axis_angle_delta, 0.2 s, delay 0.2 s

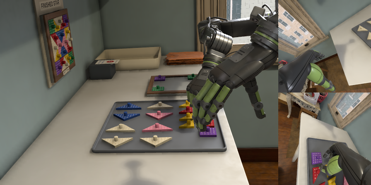R 433 -35 818, -1 -1 -100, 75 66 -1, 14, tips 15 26 124, 15 68 125, 7 44 73, -10 40 66, -21 39 59. L 499 318 970, 0 0 -100, -100 0 0, 96, tips 15 12 123, 21 -106 124, 4 -106 125, -13 -107 122, -28 -104 102. Base. Camera 709 846 1223, -8 -94 -33, -99 11 -8

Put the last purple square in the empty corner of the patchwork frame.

right position: 0.5 2.3 -1.7; rotation: 0.20 -0.14 0.97 0.8; gripper: 1.5; thumb: 0.0 -0.1 0.0; index: 0.0 0.0 0.0; middle: 0.0 0.0 0.0; ring: 0.0 0.0 0.0; little: -0.1 0.0 0.0
left position: -0.1 0.0 0.0; rotation: 0.40 -0.91 -0.09 0.1
base: 0.0 0.0 0.0
